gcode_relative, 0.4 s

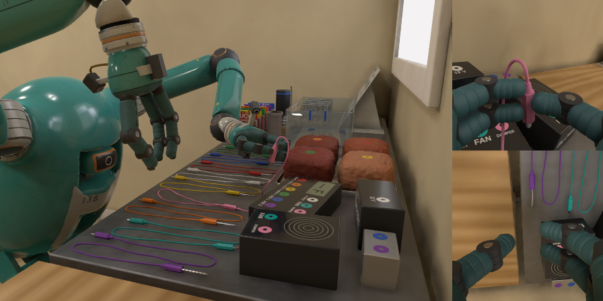R 527 -332 205, 21 7 -98, -4 100 6, 22, tips 0 -20 146, 12 19 147, -12 19 147. L 644 -88 154, 72 -69 -3, -67 -71 20, 3, tips 0 11 129, 12 -9 130, -12 -10 130. Base. Camera 803 -780 346, -34 90 -26, 94 35 -1

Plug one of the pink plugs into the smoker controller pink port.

T1 G91 G1 X0.0 Y0.0 Z0.0 A0.0 B0.0 C0.0 S22.0
T2 G91 G1 X54.9 Y-22.4 Z-42.6 A11.3 B-6.8 C11.3 S0.1
